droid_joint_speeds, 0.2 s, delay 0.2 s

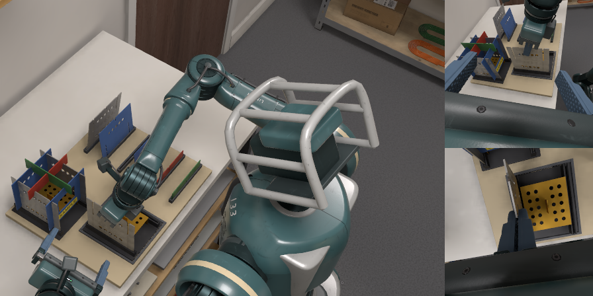R joints 101 -3 -97 99 -100 85 103, 393 99 138, 35 0 -94, 0 -100 0, 2. L joints 6 45 36 126 -65 92 -57, 342 269 271, 34 -86 -38, -90 -17 -41, 110. Torso joints 405. Base. Camera -100 738 1416, 23 -59 -78, -85 -51 13

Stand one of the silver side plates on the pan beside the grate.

[0.00, 0.00, 0.00, 0.00, -0.01, 0.00, 0.00, 0.82, 0.00, 0.00, 0.00, 0.00, 0.00, 0.00, 0.00, 0.00, 0.000, 0.000, 0.000, 0.00]
